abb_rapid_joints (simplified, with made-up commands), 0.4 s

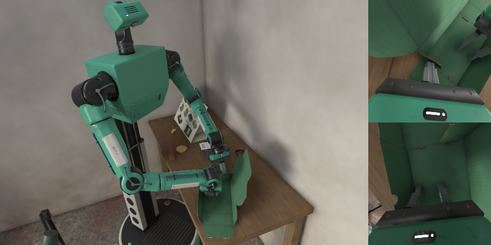R joints 22 5 -58 70 42 -71 -73, 423 69 17, -17 31 -93, 88 48 0, 44. L joints -5 38 -38 102 22 -43 8, 427 213 56, 44 -29 -85, -54 -84 0, 0. Torso joints 876. Base. Camera 910 -731 1016, -54 68 -50, 81 57 -9
T_ROB_R: MoveAbsJ [21.8,5.4,-58.4,69.6,42.1,-70.7,-73.1], v10, fine, tool0;
T_ROB_R: g_MoveTo 43.9;
T_ROB_L: MoveAbsJ [-5.4,37.6,-37.6,102.1,22.0,-43.0,8.0], v10, fine, tool0;
T_ROB_L: g_MoveTo 0.0;
Set_torso [875.7];
Set_base [0.0,0.0,0.0];

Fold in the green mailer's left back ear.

T_ROB_R: MoveAbsJ [21.6,5.1,-58.6,68.4,41.8,-69.7,-73.4], v20, fine, tool0;
T_ROB_R: g_MoveTo 43.7;
T_ROB_L: MoveAbsJ [-3.1,24.8,-33.0,97.5,9.6,-52.4,19.1], v150, fine, tool0;
T_ROB_L: g_MoveTo 0.3;
Set_base [-0.1,0.0,0.0];
